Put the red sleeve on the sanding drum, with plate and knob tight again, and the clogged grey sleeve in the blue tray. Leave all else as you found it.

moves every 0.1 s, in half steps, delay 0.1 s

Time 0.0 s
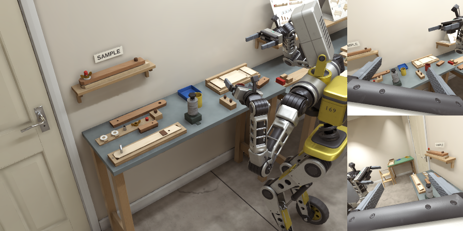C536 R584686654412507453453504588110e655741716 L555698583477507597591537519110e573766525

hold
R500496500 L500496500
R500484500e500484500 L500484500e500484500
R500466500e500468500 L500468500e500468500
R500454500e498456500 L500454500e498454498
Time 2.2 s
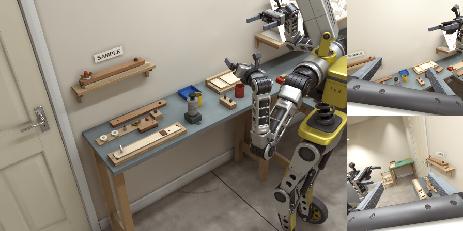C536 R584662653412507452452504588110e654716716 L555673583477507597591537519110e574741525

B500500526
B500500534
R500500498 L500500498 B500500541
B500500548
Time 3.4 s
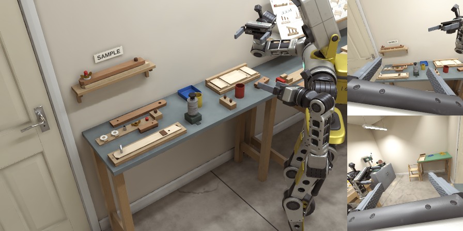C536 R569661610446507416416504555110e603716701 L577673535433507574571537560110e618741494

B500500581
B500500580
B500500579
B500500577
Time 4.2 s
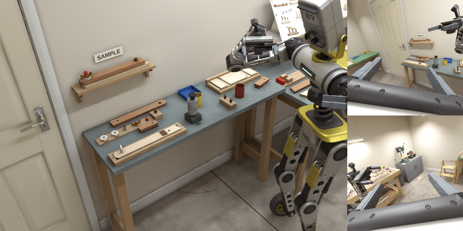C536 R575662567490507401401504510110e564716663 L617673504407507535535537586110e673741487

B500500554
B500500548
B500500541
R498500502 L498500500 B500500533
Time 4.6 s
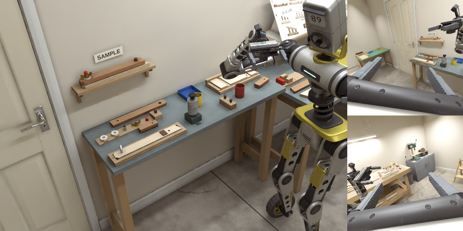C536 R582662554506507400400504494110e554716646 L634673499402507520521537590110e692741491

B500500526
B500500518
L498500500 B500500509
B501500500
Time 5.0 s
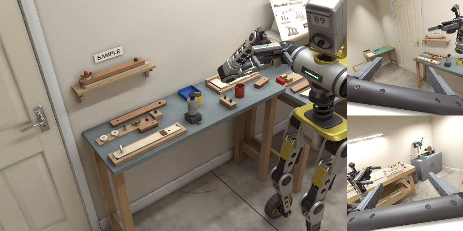C536 R585662549513507401401504487110e551716637 L641673497401507513515537592110e701741494

B503500490
B506500479
R498500500 B509500468
B513499459
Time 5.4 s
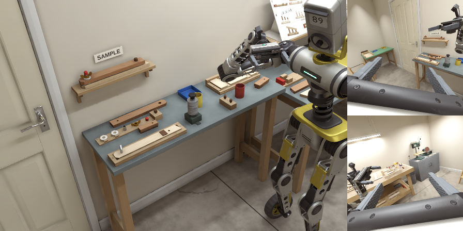C536 R581661551509507401400504491110e551716640 L635673497402507517518537591110e697741492

R498500502 L496500501 B516499450
B518499442
B519499435
B521499430
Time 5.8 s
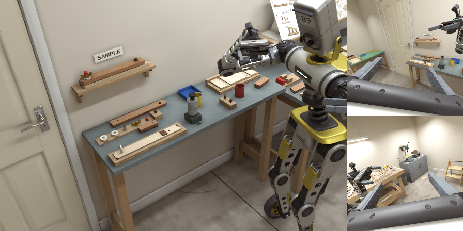C536 R567661562493507401400504507110e552716653 L611673500406507533533537587110e674741485

R498500502 B522499426
B523498424
B523498422
B523498423
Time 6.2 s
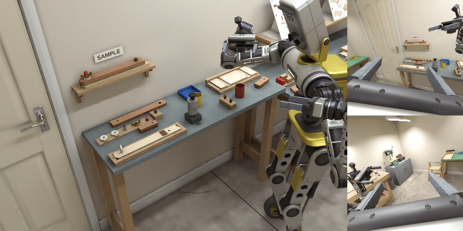C536 R552661581470507405405504530110e557716672 L580673510416507554552537577110e639741481

B523498425
B522499428
B520499433
B518499440
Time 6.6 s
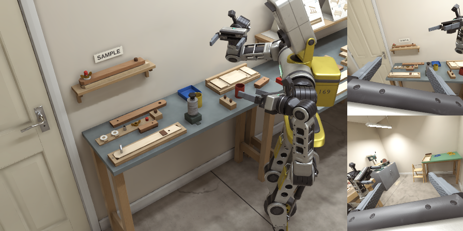C536 R540662603449507414414504551110e567716691 L552673527430507571568537563110e602741485

R502500498 B516499448
B513499456
B510500465
B507500475
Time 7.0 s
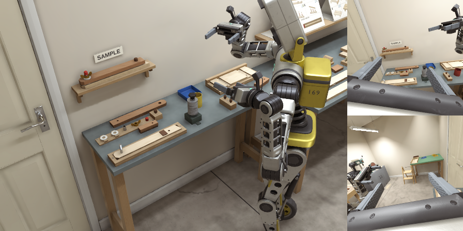C536 R536662618437507423423504563110e576716702 L535673542442507581577537552110e577741494

B504500486
R500500498 L501500496
hold
hold
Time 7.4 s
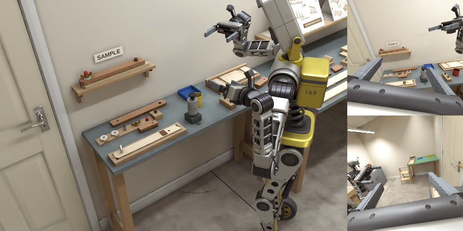C536 R535662622434507425425504566110e579716705 L532673545445507583579537549110e570741497

hold
L500500502
hold
hold
R496506501499502494460 L484508503498504498460
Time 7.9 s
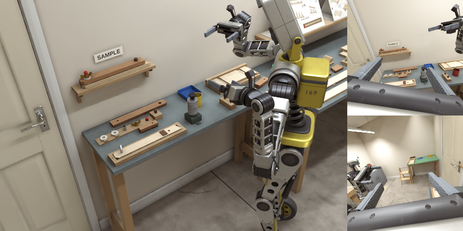C536 R535662621434507425425504566110e579716705 L532673545445507583579537549110e570741497

R490514502498504488460 L467516508495508495460
R482522503494504479474 L447526513490512492460
R474532504493506469500 L434532518488514490478
R468546505491510457500 L427538523488516488500
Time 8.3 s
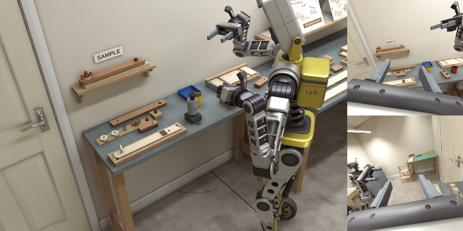C536 R533664622433511426427512568066e579716704 L526676547450512586583536543070e570740496

R463554506487514447500 L428542529488516488500
R457566509485520440500 L431542532488516490500
R452576514484526432500 L433542536488516492500
R452584518483534426500 L436546542488514492500
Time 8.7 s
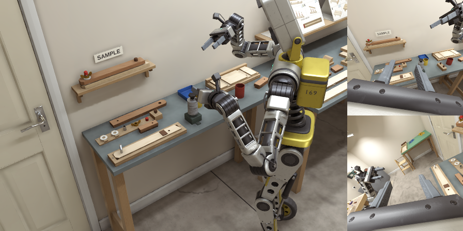C536 R525676623434531431446544572066e578716702 L510685553463524590590532528048e567733493

R455590520483540424500 L441548545488514490500
R457592524483546424500 L446546550488514490500
R462592527485550427500 L448546554490512492500
R470588527488552433500 L454548553491512493500
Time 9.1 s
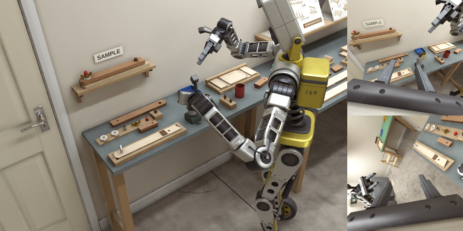C536 R515696628442558444502570571066e575716699 L497696563476535591595527515048e561722490

R476584526491554437500 L458546552493510493500
R479584530494560440500 L463546555493510493500
R479584532498566441500 L466550561490512492500
R485584533500570443500 L469550566490512492500
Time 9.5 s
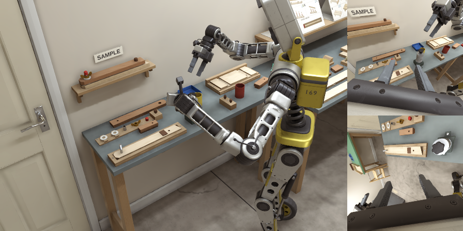C536 R509715634456581460562559552066e572717695 L488707575486542590597522505048e551718494

R490582534503572447500e488482490 L471550568491512493500
R493576532506572452500e490466500 L477552567493512493500
R497566531511570459500e487464494 L481552568493510493500
R501558526513562467500e487480486 L486552569491510493500
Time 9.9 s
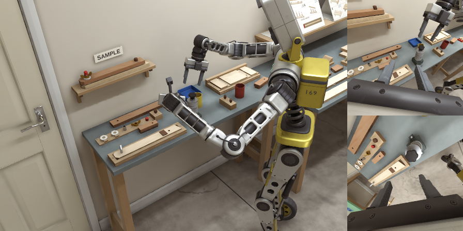C536 R506733641477595481597525508066e569713692 L482718590498549587599516494048e539723509

R502548522512554474500e488498478 L490552569491510493500
R503538518510544478500 L492552570493510493500
R502532514509536484500 L496552572493510493500
R502522510506526489500 L500552571493510493500
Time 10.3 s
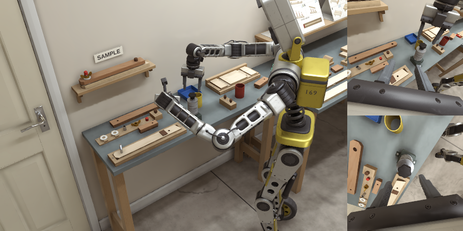C536 R507744646494600496595504468066e567711688 L479730605508554584598510485048e531726522

R501514506505516493500 L504552570493510493500
R501506504503508495500 L506552570493510493500
L506550568493508495500
L504540556493506497500
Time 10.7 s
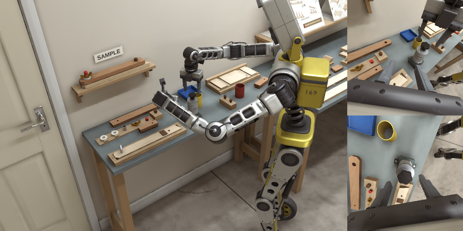C536 R507748648500600500589500455066e565711686 L480741621518558580597503476048e527727537

L503528540495506497500
L502514522
hold
hold
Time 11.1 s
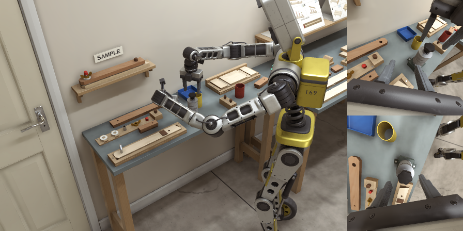C536 R507748648500600500589500455066e565711686 L481748631523560577596500472048e526727546

hold
hold
R500506500500504500488
R500512500500508500500
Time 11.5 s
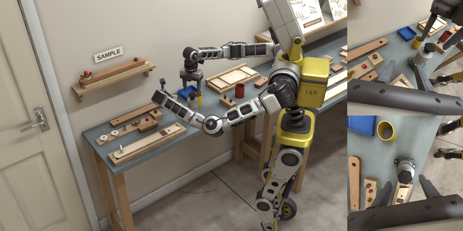C536 R507748648500600500589500455066e565711686 L481748631522560577596500472048e526727546

R500520502500514500500
R500526502500518500500
R500526502500518500500
R500524500500516500500
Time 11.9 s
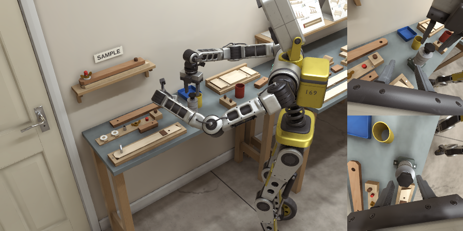C536 R507752648500600500584500446054e566714686 L481748631522560577596500472048e526727546

R500524500500514500500
R500520500500510500500
hold
R500504500
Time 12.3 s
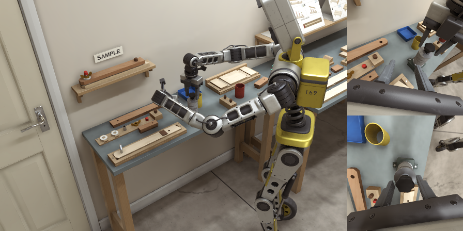C536 R507757648501600500578500438054e567716685 L481748631522560577596500472048e526727546

R500500500500500500460
R500500500500500500460
R500500500500500500460
R500500500500500502490
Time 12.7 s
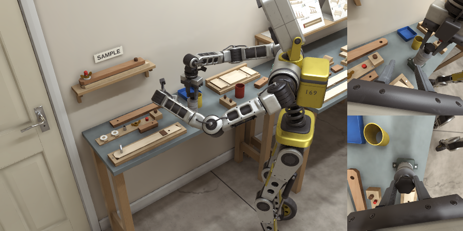C536 R507757648501600500578500438037e567717685 L481748631522560577596500472048e526727546

R500500500500494502490
R500500500500466500490
R500500500500432500500
R500498500500408500500
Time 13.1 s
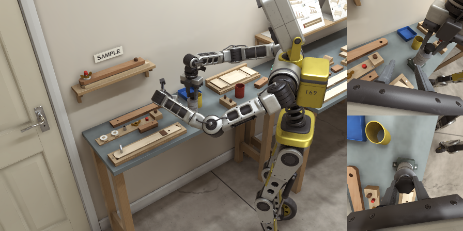C536 R507757648501600500584500446037e567716686 L481748631522560577596500472048e526727546

R500498500500396500500
R500498500500392500500
R500498500500390500500
R500498500500390500500
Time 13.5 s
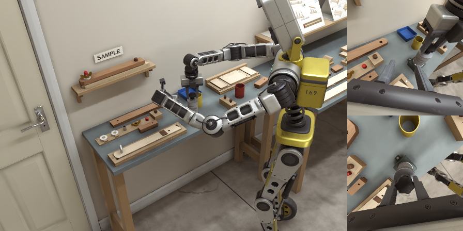C536 R507757648500600500598500519037e567713687 L481748631522560577596500472048e526727546

R500498500500390500500
R500498500500390500500
R500498500500390500500
R500498500502390500500
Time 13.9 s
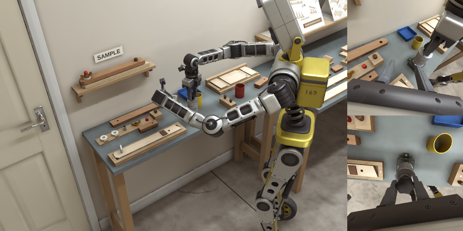C536 R507757648500600500552500585037e567710689 L481748631522560577596500472048e526727546

R500496500502388500500
R500496500502388500500
R500496500502390500500
R500496500502390500500e498494498
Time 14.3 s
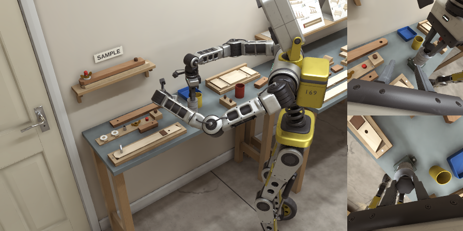C536 R507757648500600499471500596037e567708689 L481748631522560577596500472048e526727546

R500496500502390500500
R500496500502390500500
R500496500502390500500
R500496500502390500500
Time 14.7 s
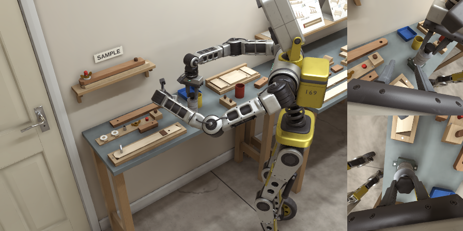C536 R507757648500600499410500543037e566707690 L481748631522560577596500472048e526727546

R500496500502390502500
R500496500502388502500
R500494500502388502500
R500494500502390502500
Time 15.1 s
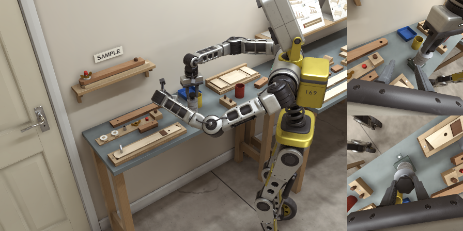C536 R507757648500600499408500461037e566705690 L481748631522560577596500472048e526727546

R500494500502390502500 L502500500
R500494500500390500500
R500494500500390500500
R500494500500390500500
